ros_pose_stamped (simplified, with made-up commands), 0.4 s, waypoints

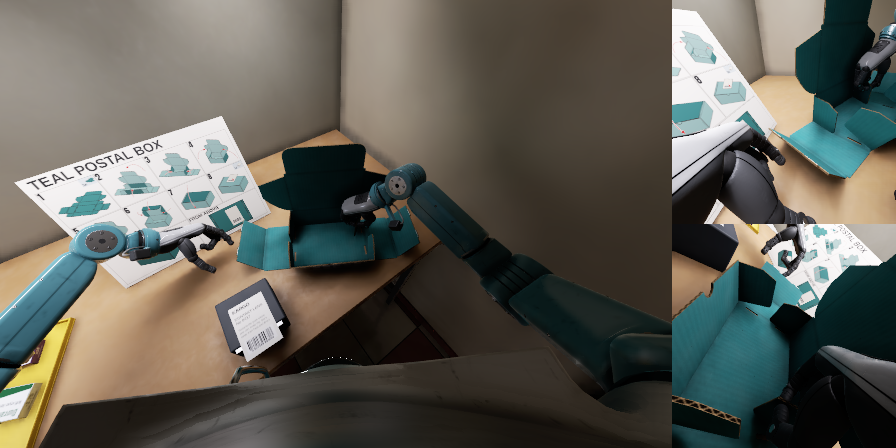R 497 -102 882, 5 -6 -100, 39 92 -4, 0, tips 18 36 105, 20 50 106, 7 45 63. L 427 263 900, -23 -52 -82, -94 34 4, 46, tips 15 -5 125, 15 -89 126, 6 -44 74. Base. Head -6 54. Camera 119 -7 1415, 59 -6 -81, -10 -99 0
right_pose: {position: {x: 0.4968, y: -0.1022, z: 0.8817}, orientation: {x: 0.198, y: 0.979, z: -0.027, w: 0.030}}
right_gripper: {position: 0.0000}
right_thumb: {thumb_x: 0.0180, thumb_y: 0.0358, thumb_z: 0.1052}
right_index: {index_x: 0.0195, index_y: 0.0500, index_z: 0.1063}
right_middle: {middle_x: 0.0068, middle_y: 0.0446, middle_z: 0.0628}
left_pose: {position: {x: 0.4274, y: 0.2635, z: 0.8997}, orientation: {x: 0.554, y: -0.778, z: 0.153, w: 0.255}}
left_gripper: {position: 0.0463}
left_thumb: {thumb_x: 0.0150, thumb_y: -0.0049, thumb_z: 0.1249}
left_index: {index_x: 0.0149, index_y: -0.0888, index_z: 0.1255}
left_middle: {middle_x: 0.0062, middle_y: -0.0436, middle_z: 0.0740}
base: {forward: 0.0000, left: 0.0000, turn_left: 0.000}
head: {pan: -0.101, tilt: 0.941}

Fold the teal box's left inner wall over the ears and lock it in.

right_pose: {position: {x: 0.4961, y: -0.1047, z: 0.8687}, orientation: {x: 0.197, y: 0.980, z: -0.031, w: 0.024}}
right_thumb: {thumb_x: 0.0207, thumb_y: 0.0565, thumb_z: 0.0928}
right_index: {index_x: 0.0238, index_y: 0.0315, index_z: 0.0918}
right_middle: {middle_x: 0.0067, middle_y: 0.0446, middle_z: 0.0630}
left_pose: {position: {x: 0.4186, y: 0.2714, z: 0.8778}, orientation: {x: 0.582, y: -0.752, z: 0.166, w: 0.260}}
left_gripper: {position: 0.0464}
left_thumb: {thumb_x: 0.0156, thumb_y: -0.0051, thumb_z: 0.1251}
left_index: {index_x: 0.0153, index_y: -0.0894, index_z: 0.1256}
left_middle: {middle_x: 0.0062, middle_y: -0.0436, middle_z: 0.0739}
